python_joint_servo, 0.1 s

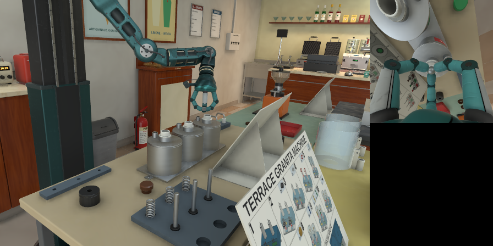R joints -46 33 62 -40 -105 -80, 446 285 965, 0 -1 -100, -49 87 -1, 13, tips 0 -15 135, 13 7 135, -12 7 135. Torso joints 839. Base. Camera 949 -687 1246, -50 82 -29, 84 53 5
arm.servo_j([-0.810, 0.582, 1.076, -0.695, -1.835, -1.396])
arm.gripper.move(0.013)
arm.move_thumb(0.000, -0.015, 0.135)
arm.move_index(0.013, 0.007, 0.135)
arm.move_middle(-0.012, 0.007, 0.135)
torso.move(0.839)
base.move(0.000, 0.000, 0.000)

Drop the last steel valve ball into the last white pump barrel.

arm.servo_j([-0.821, 0.668, 0.884, -0.675, -1.753, -1.320])
arm.gripper.move(0.000)
arm.move_thumb(0.000, -0.012, 0.133)
arm.move_index(0.007, 0.004, 0.132)
arm.move_middle(-0.008, 0.004, 0.132)
